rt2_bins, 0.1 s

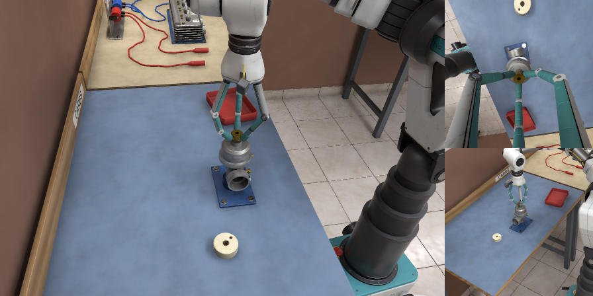R 495 -84 168, 0 0 -100, 66 -75 0, 21, tips 0 -16 199, 14 9 199, -15 9 200. Camera 711 479 647, -23 -72 -66, -96 28 4

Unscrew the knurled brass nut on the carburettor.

0 128 128 128 128 128 168 246 128 128 128 128 128 128 128 128 128
